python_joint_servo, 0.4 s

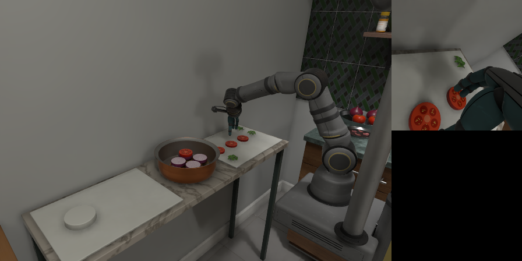R joints -20 22 -14 95 -37 58 93, 530 -34 87, 1 -1 -100, 38 -92 1, 67, tips 13 0 104, 18 79 105, 4 79 105. Torso joints 452. Base. Camera -152 936 586, 63 -67 -40, -72 -69 2
arm.servo_j([-0.349, 0.390, -0.249, 1.658, -0.647, 1.015, 1.631])
arm.gripper.move(0.067)
arm.move_thumb(0.013, 0.000, 0.104)
arm.move_index(0.018, 0.079, 0.105)
arm.move_middle(0.004, 0.079, 0.105)
torso.move(0.452)
base.move(0.000, 0.000, 0.000)

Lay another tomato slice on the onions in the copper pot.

arm.servo_j([-0.320, 0.493, -0.218, 1.717, -0.709, 0.898, 1.766])
arm.gripper.move(0.066)
